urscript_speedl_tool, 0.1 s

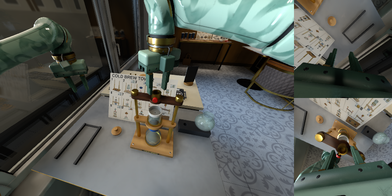R 35 185 281, 0 100 0, 87 1 49, 48. L -306 252 381, 0 100 0, -94 0 -34, 38. Base. Head 17 39. Camera 535, 0 63 78, 100 0 0

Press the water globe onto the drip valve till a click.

speedl(in_tool([-0.007, 0.121, -0.060, -0.01, 0.03, -0.09]), a=5) # right
rq_move(130) # right
speedl(in_tool([0.000, 0.000, 0.000, 0.00, 0.00, 0.00]), a=5) # left
rq_move(166) # left
set_base([0.000, 0.000, 0.00])
set_head([0.00, 0.00])
